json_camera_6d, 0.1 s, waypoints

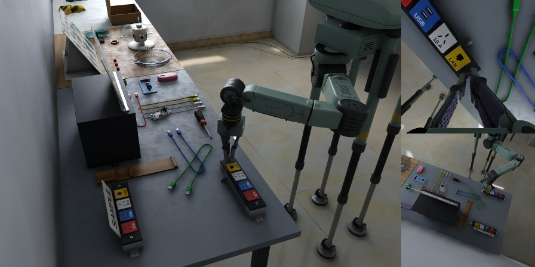R 103 69 1289, 1 82 57, -96 -16 24, 8. Base. Camera 1632, 0 -82 -57
{"arm": {"position": [0.103, 0.069, 1.289], "rotation": [-0.286, 0.549, -0.785, -0.958, -0.160, 0.238], "gripper": 0.008}, "base": [0.000, 0.000, 0.000]}

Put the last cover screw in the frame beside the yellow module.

{"arm": {"position": [0.105, 0.071, 1.291], "rotation": [-0.291, 0.549, -0.784, -0.957, -0.161, 0.243], "gripper": 0.000}, "base": [0.000, 0.000, 0.000]}
